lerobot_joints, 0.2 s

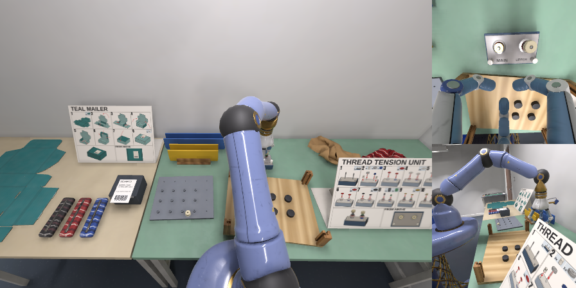R joints 3 51 -42 82 37 60 89, 537 -260 123, 0 0 -100, -77 -63 0, 32, tips 0 -24 132, 21 12 132, -21 12 132. Torso joints 579. Base. Camera 19 125 788, 69 -22 -69, -31 -95 0
{"j1.pos": 2.8, "j2.pos": 51.4, "j3.pos": -41.9, "j4.pos": 82.4, "j5.pos": 36.6, "j6.pos": 60.2, "j7.pos": 88.6, "grip.pos": 23, "thumb_x.pos": 0.0, "thumb_y.pos": -24.1, "thumb_z.pos": 132.3, "index_x.pos": 20.9, "index_y.pos": 12.2, "index_z.pos": 131.9, "middle_x.pos": -20.9, "middle_y.pos": 12.0, "middle_z.pos": 132.0, "t1.pos": 579.3, "forward.pos": 0.0, "left.pos": 0.0, "turn_left.pos": 0.0}

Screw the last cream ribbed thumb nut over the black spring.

{"j1.pos": -4.4, "j2.pos": 45.7, "j3.pos": -42.5, "j4.pos": 94.2, "j5.pos": 35.6, "j6.pos": 55.0, "j7.pos": 82.0, "grip.pos": 24, "thumb_x.pos": 0.0, "thumb_y.pos": -24.6, "thumb_z.pos": 132.6, "index_x.pos": 21.6, "index_y.pos": 12.7, "index_z.pos": 132.3, "middle_x.pos": -21.5, "middle_y.pos": 12.5, "middle_z.pos": 132.3, "t1.pos": 580.6, "forward.pos": 0.0, "left.pos": 0.0, "turn_left.pos": 0.0}
